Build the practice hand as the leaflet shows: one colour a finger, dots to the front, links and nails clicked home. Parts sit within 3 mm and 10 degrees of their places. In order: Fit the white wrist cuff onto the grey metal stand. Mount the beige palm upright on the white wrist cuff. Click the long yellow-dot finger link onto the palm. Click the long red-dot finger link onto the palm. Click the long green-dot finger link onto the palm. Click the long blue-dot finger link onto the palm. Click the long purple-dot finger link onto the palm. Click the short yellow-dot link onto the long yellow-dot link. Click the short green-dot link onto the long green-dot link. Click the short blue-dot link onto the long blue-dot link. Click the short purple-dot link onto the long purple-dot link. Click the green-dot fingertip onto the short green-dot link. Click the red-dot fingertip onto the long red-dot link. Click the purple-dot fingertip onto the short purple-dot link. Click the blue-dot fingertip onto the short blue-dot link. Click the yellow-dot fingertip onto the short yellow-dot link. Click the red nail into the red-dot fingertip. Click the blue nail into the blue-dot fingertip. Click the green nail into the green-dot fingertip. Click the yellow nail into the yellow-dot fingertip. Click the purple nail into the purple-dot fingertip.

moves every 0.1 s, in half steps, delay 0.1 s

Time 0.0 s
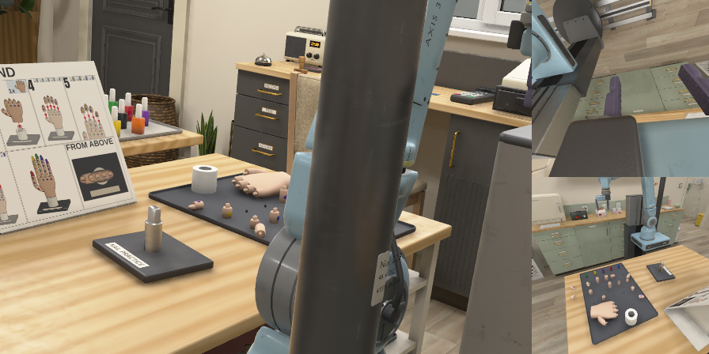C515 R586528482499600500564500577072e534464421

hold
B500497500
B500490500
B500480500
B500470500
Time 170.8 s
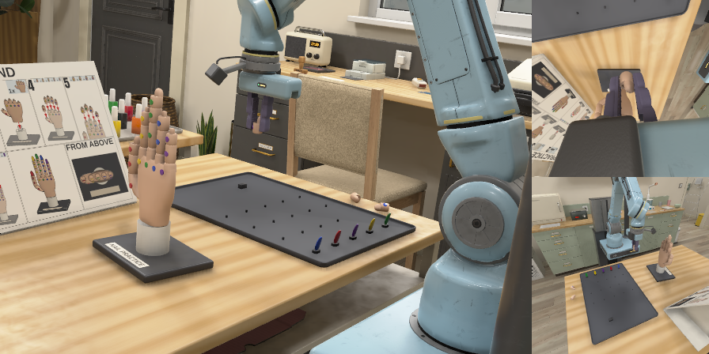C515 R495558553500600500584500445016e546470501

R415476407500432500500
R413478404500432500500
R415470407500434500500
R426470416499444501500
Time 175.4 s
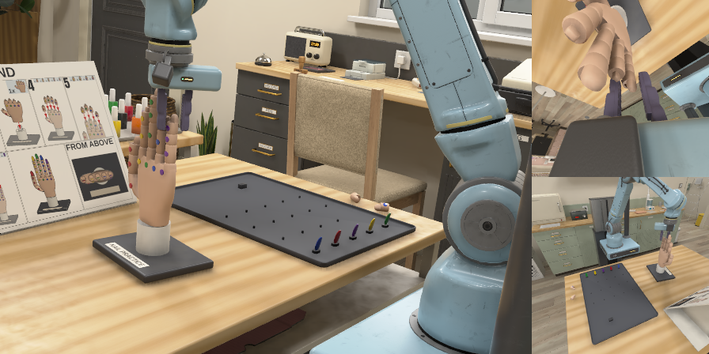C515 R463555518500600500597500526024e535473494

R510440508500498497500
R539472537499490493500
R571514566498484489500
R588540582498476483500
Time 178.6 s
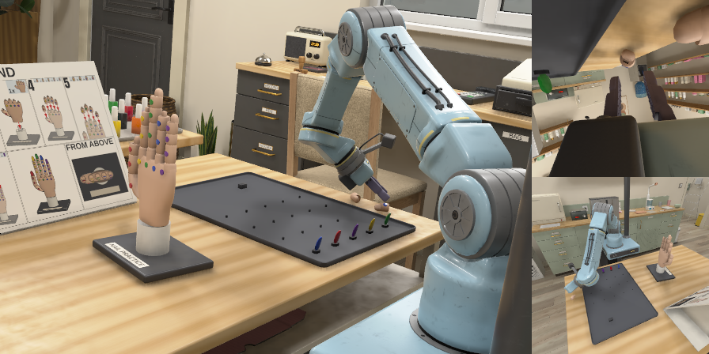C515 R571604617576565497503501600030e543516559

R500530503
R500522503
R500512503
R500504503
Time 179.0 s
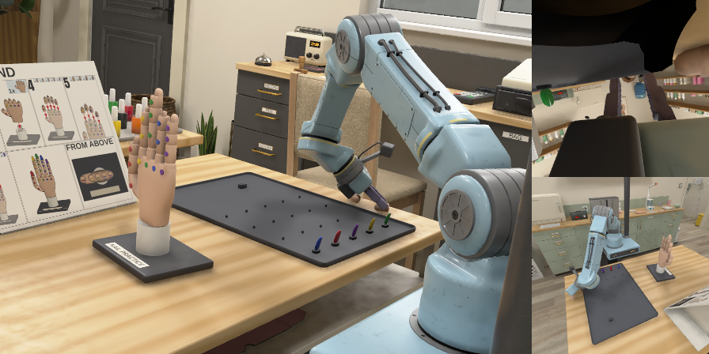C515 R571609617576564498502501600030e543519561

hold
R501500501500500500470
hold
hold
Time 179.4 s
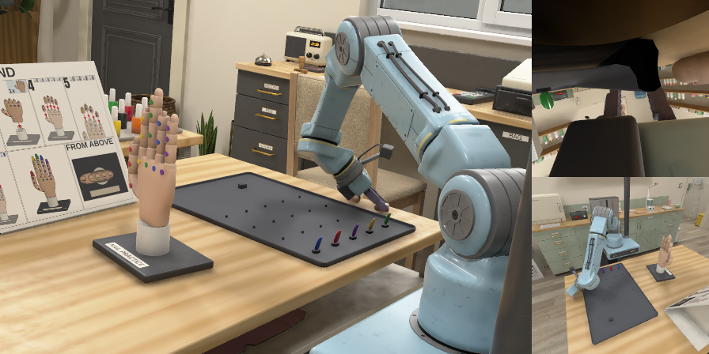C515 R571610617576565498502501600028e543520561

hold
hold
hold
hold
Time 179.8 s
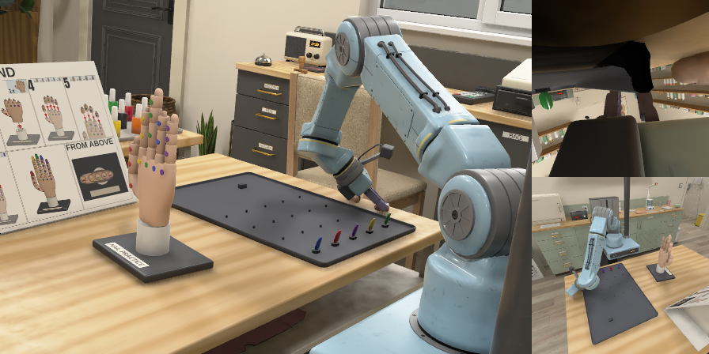C515 R571610618576564498502501600018e543520561

hold
R500488500
R496474498501500501500
R483462494501500507500
R465460488502500517500
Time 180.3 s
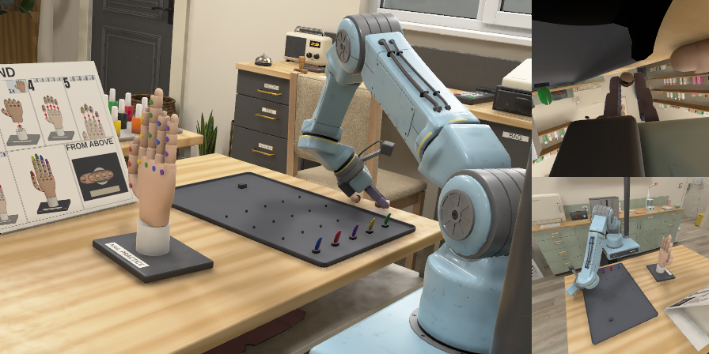C515 R571607617576565498502501600018e543518560

R437468479503502533500
R416482471502502547500
R404494469503500554500
R397496467503502557500
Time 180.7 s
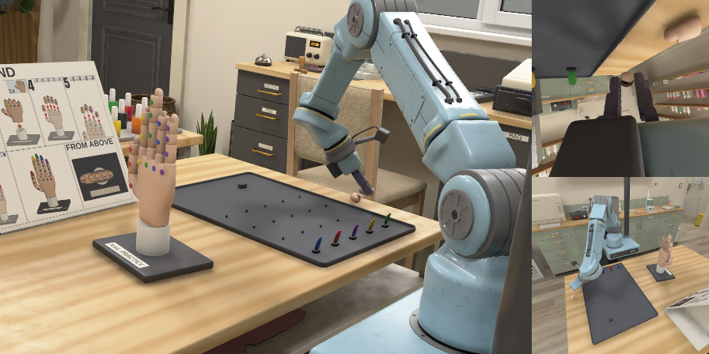C515 R558601613560580499503500600018e547507555

R394496464503502557500
R394496464503502560500
R394496464503502560500
R394496467503502560500
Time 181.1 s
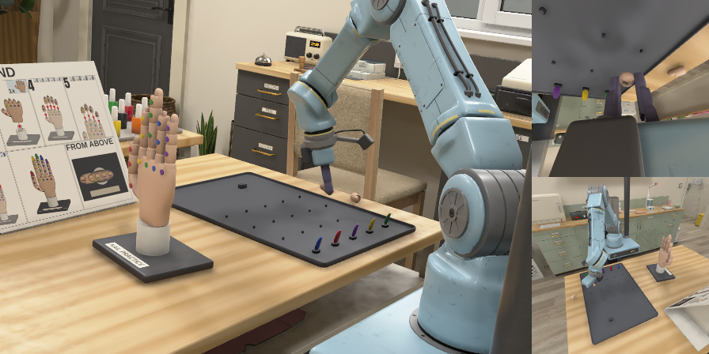C515 R536600605522597500504499600018e555498550

R393498465503502560500
R393498465503502560500
R391498464503502560500
R395498465501502558500
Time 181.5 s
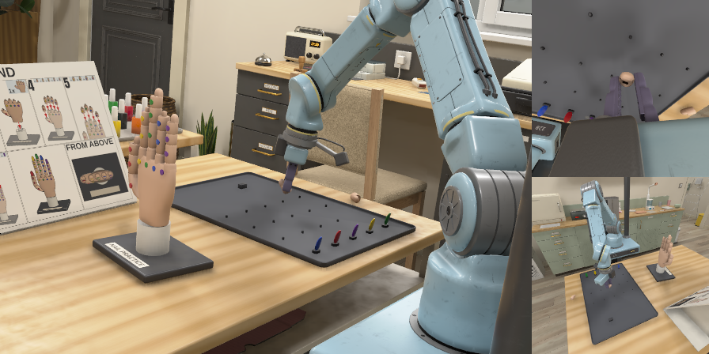C515 R513599598480598503505498600018e565495550

R402500467502500552500
R412508472501500545500
R443526482500502530500
R475542490501502516500
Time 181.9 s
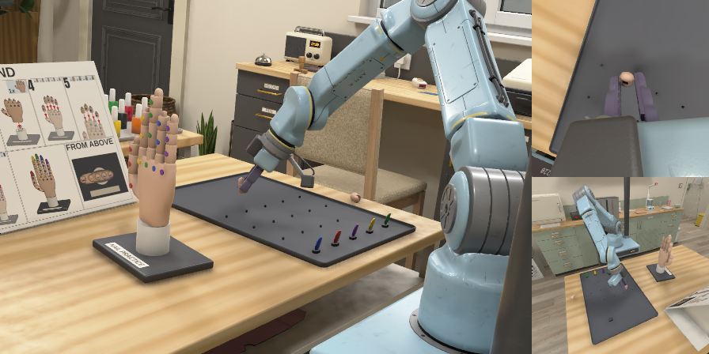C515 R492599591445584504506499600018e573502558

R493536498
R500522500
R500512500
hold
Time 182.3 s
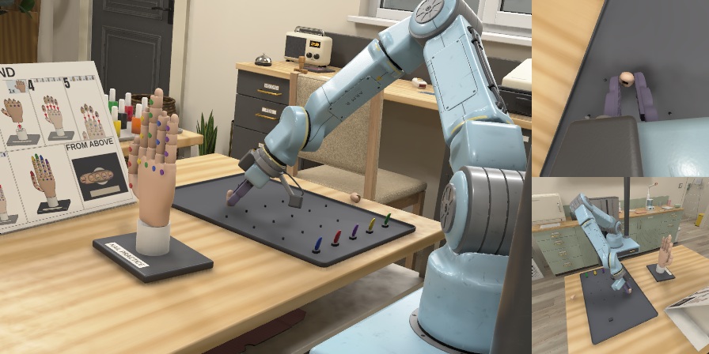C515 R489606590440580505507500600018e575509562

hold
hold
R500506500
R500514500
R500514500
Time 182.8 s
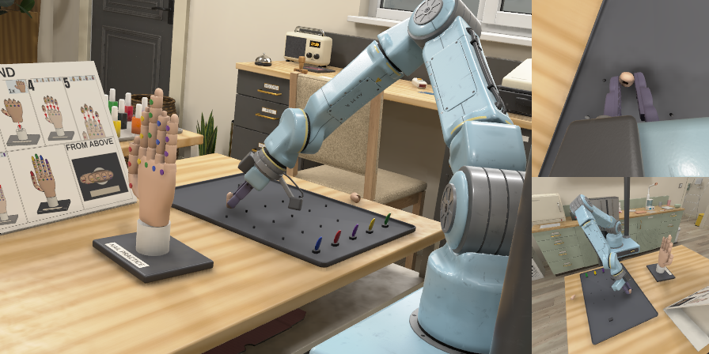C515 R488607590440580505507500600018e574510563

R500510500500500500510
R500504500500500500507
hold
hold
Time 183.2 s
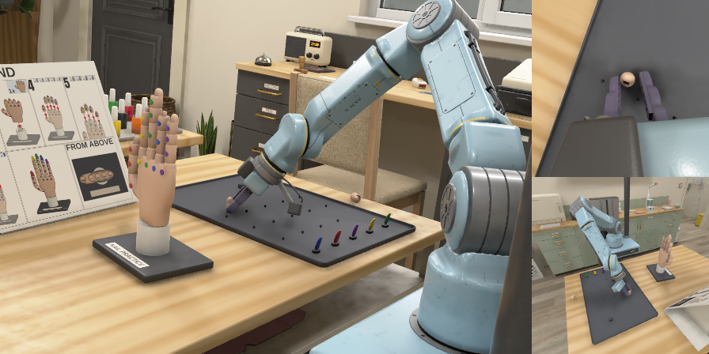C515 R488609590440580505507500600025e574511564

R501500499
R502500496
R500500494
R499500496
hold
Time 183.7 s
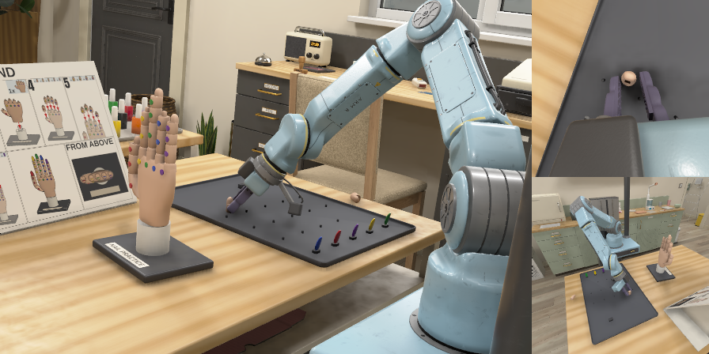C515 R489609589440580505507500600025e574511563

hold
R500488500500496500500
R500478500504492499500
R500478500513482494500
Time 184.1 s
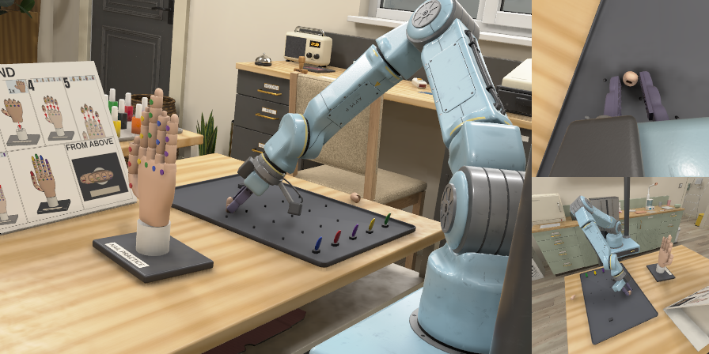C515 R488608589440580504506500600025e574511563

R499486499520470487504
R501490501522462474500
R503492500520458463500
R503492500515460457500
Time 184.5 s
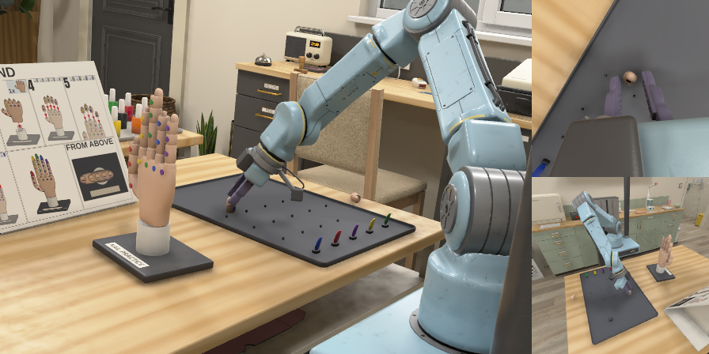C515 R489604589448585503485487598029e569505559

R506492500512464454500
R507492502506468454500
R506492500503472456500
R506496500502480463500
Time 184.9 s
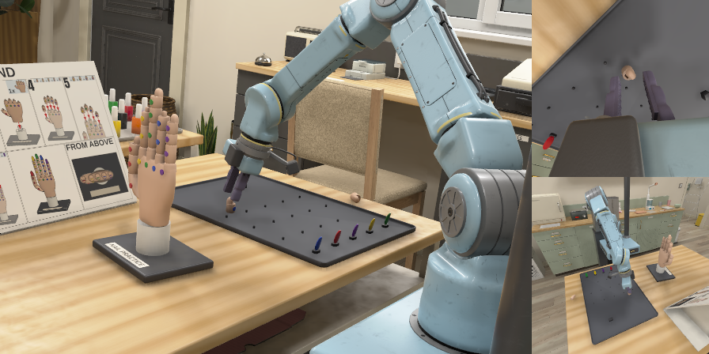C515 R490603589477597501454489588029e554501553

R504496499500486473500
R503496500498490483500e480508499
R501498501499494490500
hold
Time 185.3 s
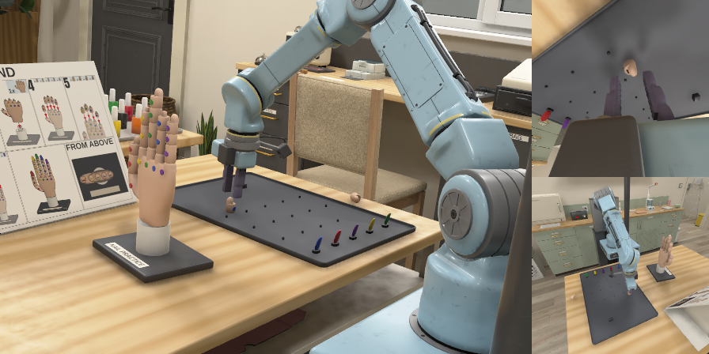C515 R491602589498600499443499582029e545502550

hold
hold
hold
hold
R500518503500502500500
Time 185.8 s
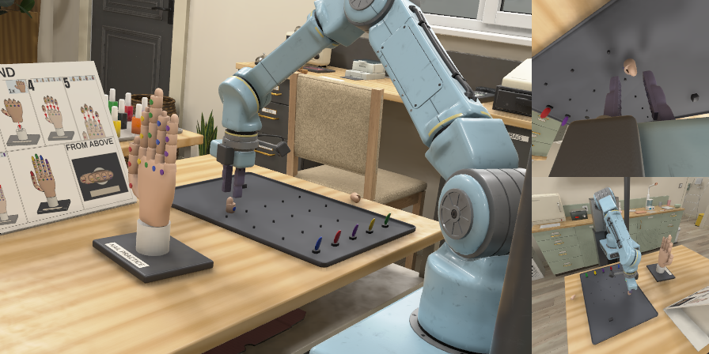C515 R491602589500600499442500581029e544502550

R498534504500506500500
R497538506
R497530506
R497518503
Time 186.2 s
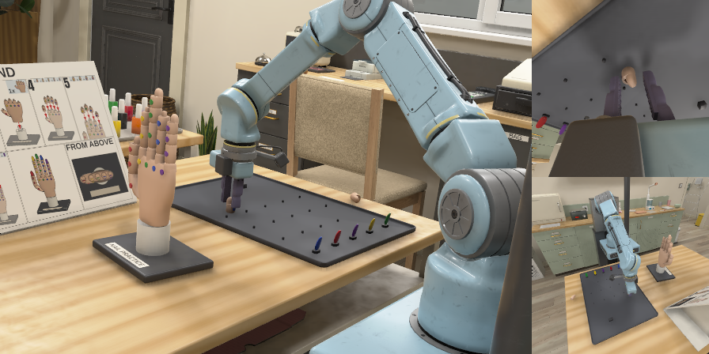C515 R490608590500600499444501583029e543505552

R497506503
R499500501
hold
R500500500500500500471
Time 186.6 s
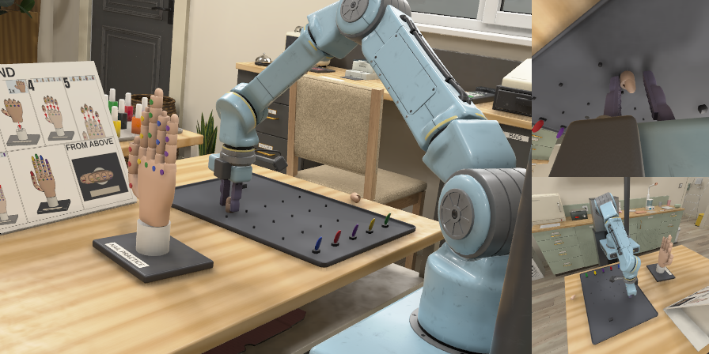C515 R490610590500600499444500583029e542507553

hold
hold
hold
hold
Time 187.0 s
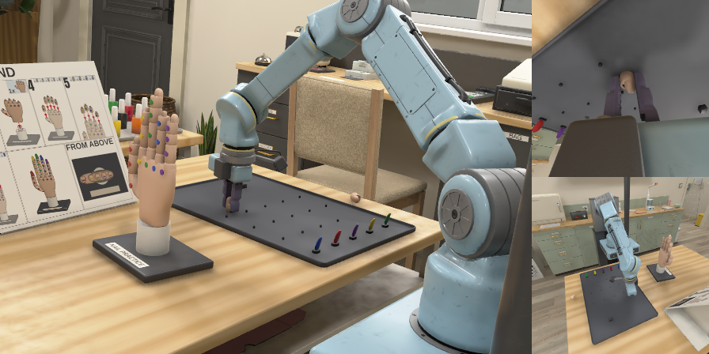C515 R490610590500600499444500583018e542507553

hold
hold
hold
R500488500
R499474499
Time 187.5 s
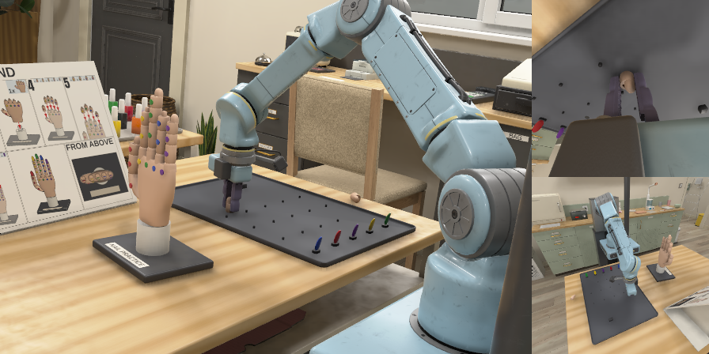C515 R490609590500600499444500583018e542507553

R496454490500506500500
R491440478499516499500
R481426458500534500500
R472418439500552500500
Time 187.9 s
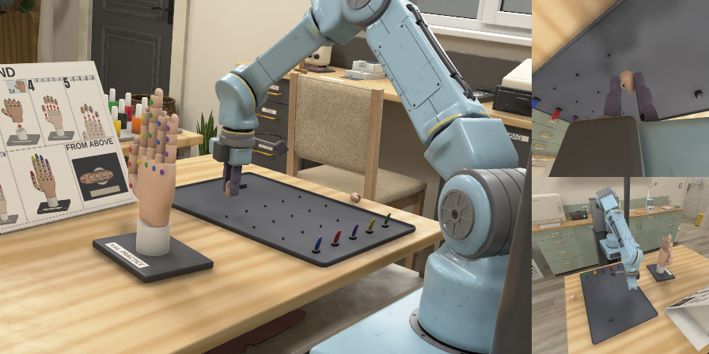C515 R489599587500600499452501587018e543502549

R467416428500562500500
R467416425499566499500
R465418423499568499500
R464416422500568500500
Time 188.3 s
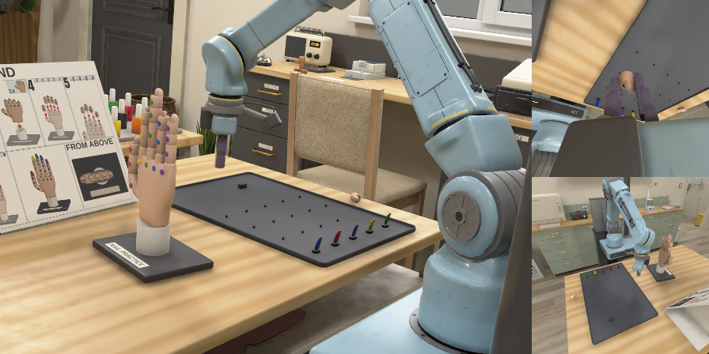C515 R482580572500600499496501600018e540489534

R463416420500568500500
R464418422499568499500
R464420422499568499500
R463420420500568500500
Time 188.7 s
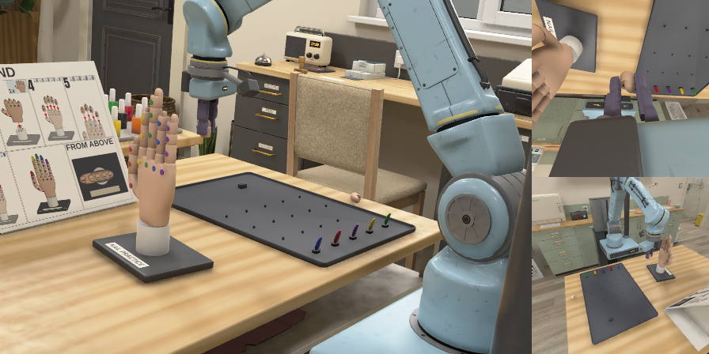C515 R474563555500600499546501589018e538479518

R463420420500568500500
R463420420500568500500
R463422420500568500500
R463428420499566501500
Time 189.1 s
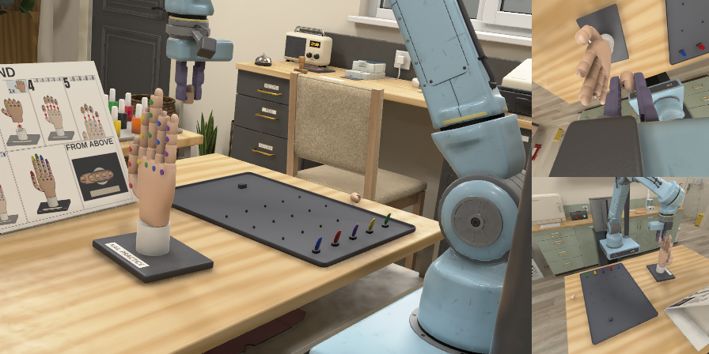C515 R466545537500600500584500555018e538474504

R466454430497550500500
R474484445499532499500
R486518470500516500500
R495538488
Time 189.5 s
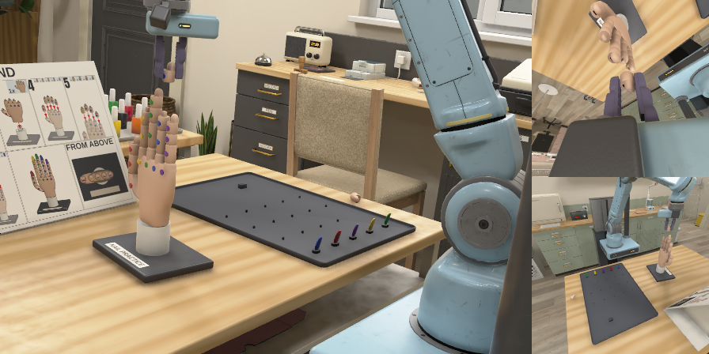C515 R460537523500600499597500525018e536473496

R500536500
R499522501
R500508500
hold
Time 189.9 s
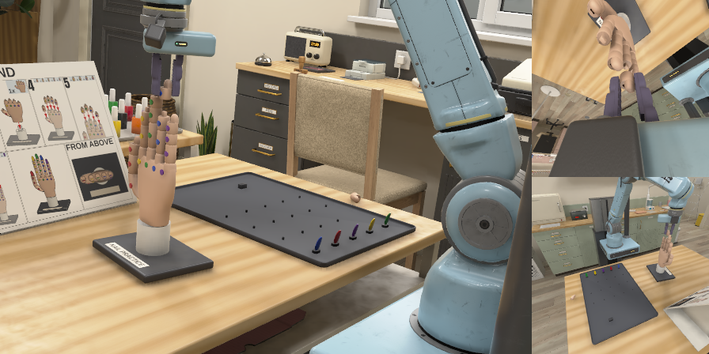C515 R460544523500600499597501524018e535473496

hold
R500508500500498500500
R500518500500496500500e500504508
R500520500500496500500
R501516501
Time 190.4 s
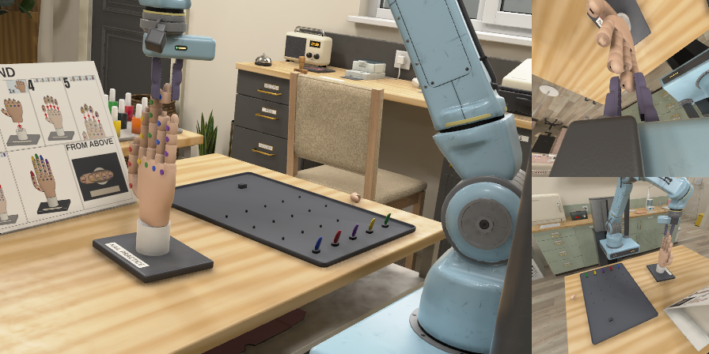C515 R460545523500600499597501525018e535474497

R501512499500494500500
R503510500500492500500
R501506501500494500500
R500506503501500499500
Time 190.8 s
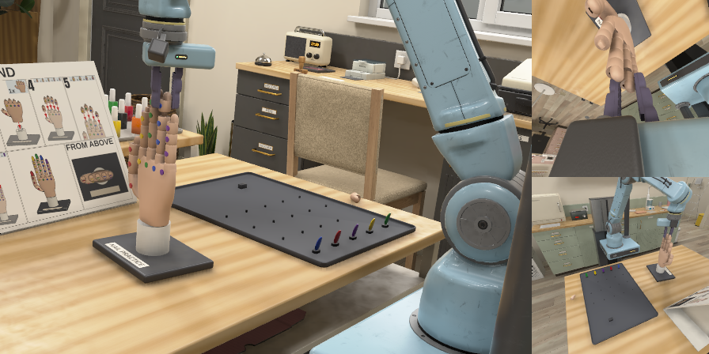C515 R460548522500600499596501529018e535474498

R497506503501508499500
R497506503500516500500
R499506501500512500500
R500508500
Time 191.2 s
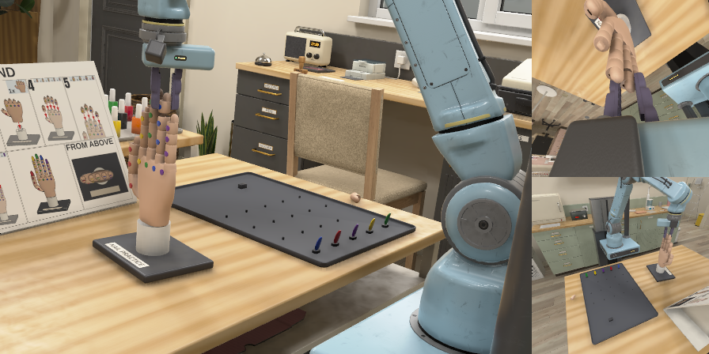C515 R460549523500600499597500524018e534474498

R500512500500496500500
R500516500500492500500
R499520501
R500520503
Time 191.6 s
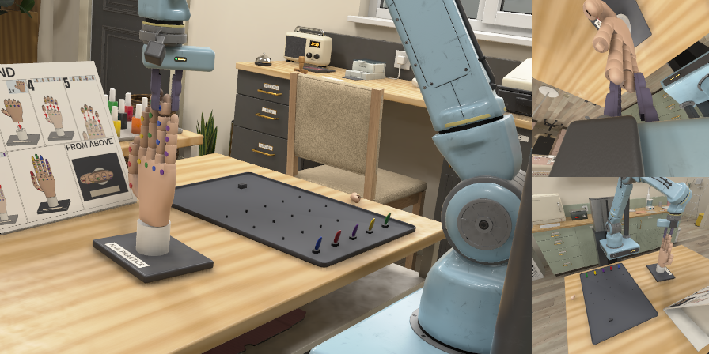C515 R460549522500600500597500525018e534474498

hold
hold
R499506501
R499502501500500500510
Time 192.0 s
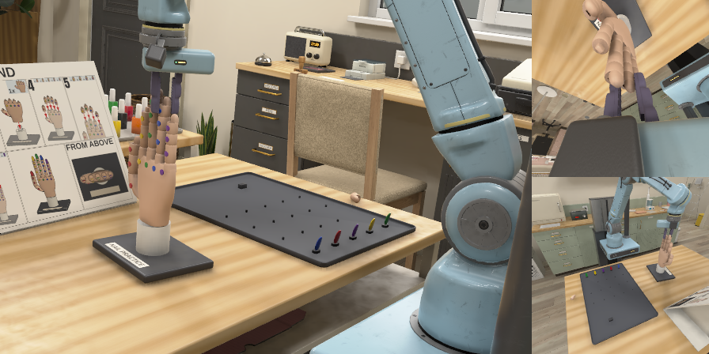C515 R460550522500600500597500526018e534474498

R501500501500500500507
hold
hold
R500500500
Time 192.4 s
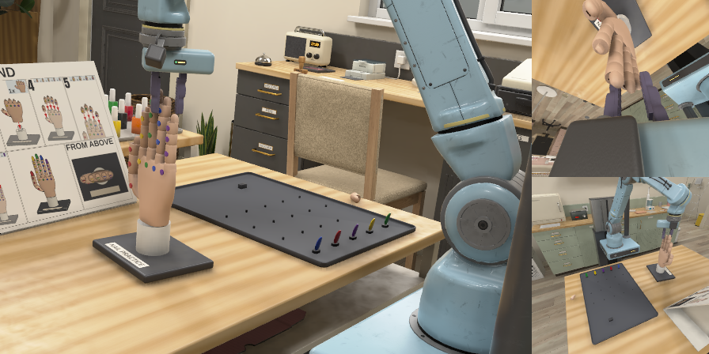C515 R460550523500600500597500526025e534474498

R497500500
R494500500
hold
hold
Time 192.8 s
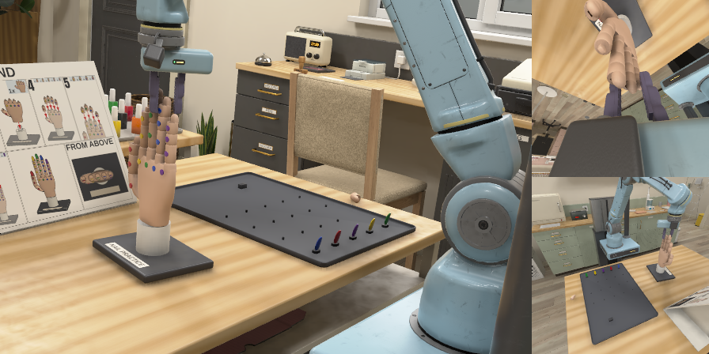C515 R459550523500600500597500526025e533475498

hold
R499484499
R499464499
R500440500
R505432506
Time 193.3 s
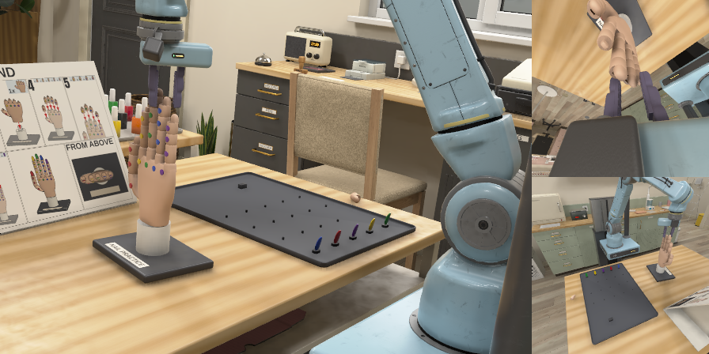C515 R459546522500600500597500526025e534474498

R530460533501498501500
R558500564504498502500
R574532584507500502500
R576548590507500502500
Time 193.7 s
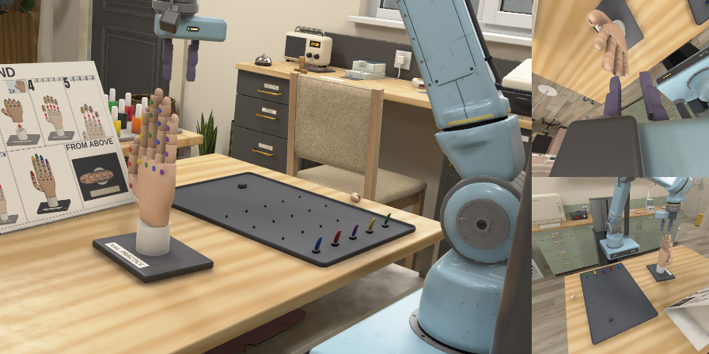C515 R465538529499600501596500527025e540472498

R578554591508498503500
R579556590508498503504
R578558589510498502500
R576558590510498502500
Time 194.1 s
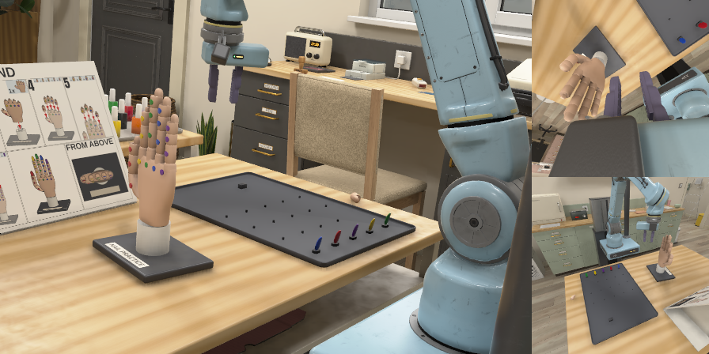C515 R482550549497600507596501528028e546470502

R579558590510498502500
R578558589508498503500
R576560590510498502500
R576560590510500502500
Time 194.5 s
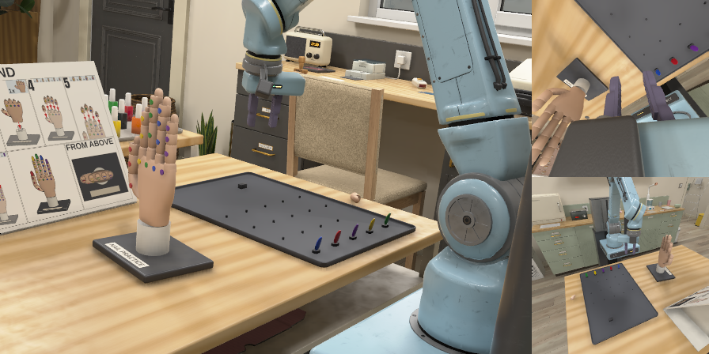C515 R498562569495599513596501529029e549471509

R577558587508500503500
R578558589511498503500
R578560589511498503500e528528569
R575560589510498502500
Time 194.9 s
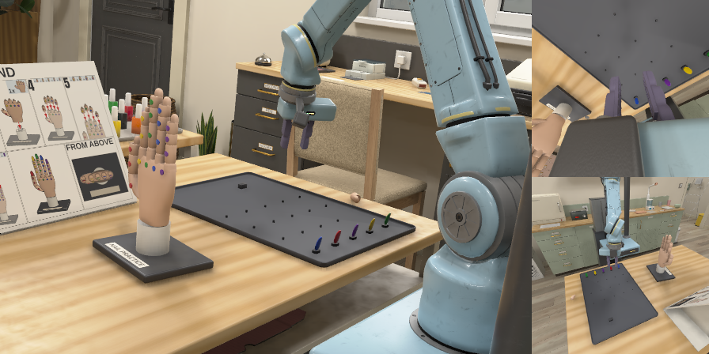C515 R515575588492598520595501530029e552476522

R576558590510498502500
R575558589508498503500
R576558590508500503500
R575558589510500502500
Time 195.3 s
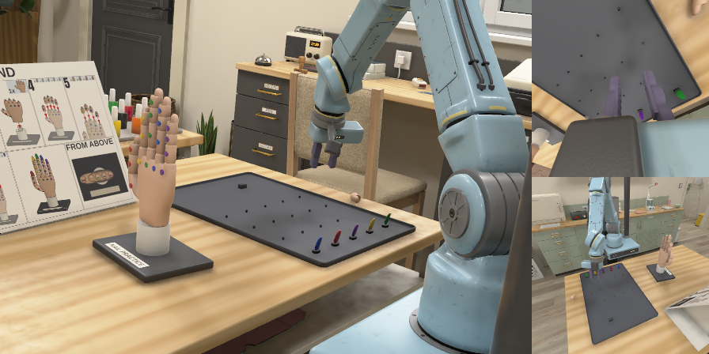C515 R532588608490596526595501532029e560484538

R568554581510498502500
R563548572507498502500
R548538559504500502500
R536528543
